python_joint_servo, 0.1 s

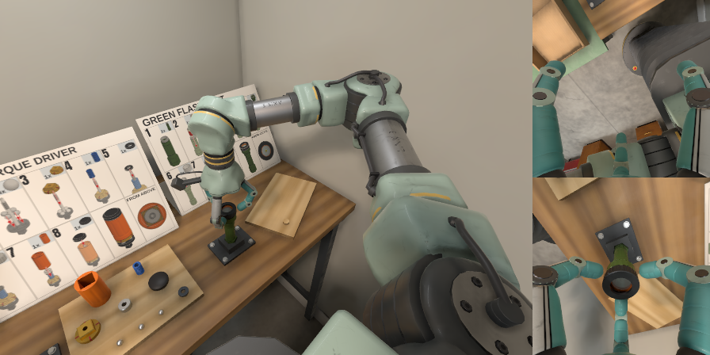R joints 102 55 -104 113 -117 100 -100, 453 -285 128, 0 0 -100, 58 -81 0, 50, tips 0 -33 133, 28 16 134, -29 16 134. L joints 116 43 -59 133 -92 138 -38, 247 192 366, 0 0 -100, 0 -100 0, 142, tips 0 82 147, 71 -41 147, -71 -41 147. Torso joints 410. Base. Head -44 39. Camera 87 -60 576, 56 -54 -63, -70 -72 0
right.servo_j([1.776, 0.960, -1.812, 1.965, -2.036, 1.753, -1.744])
right.gripper.move(0.050)
right.move_thumb(0.000, -0.033, 0.133)
right.move_index(0.028, 0.016, 0.134)
right.move_middle(-0.029, 0.016, 0.134)
left.servo_j([2.033, 0.751, -1.022, 2.321, -1.606, 2.407, -0.664])
left.gripper.move(0.142)
left.move_thumb(0.000, 0.082, 0.147)
left.move_index(0.071, -0.041, 0.147)
left.move_middle(-0.071, -0.041, 0.147)
torso.move(0.410)
base.move(0.000, 0.000, 0.000)
head.move(-0.770, 0.679)

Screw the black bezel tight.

right.servo_j([1.826, 0.953, -1.879, 1.964, -1.995, 1.705, -2.339])
right.move_index(0.029, 0.016, 0.134)
right.move_middle(-0.028, 0.017, 0.134)
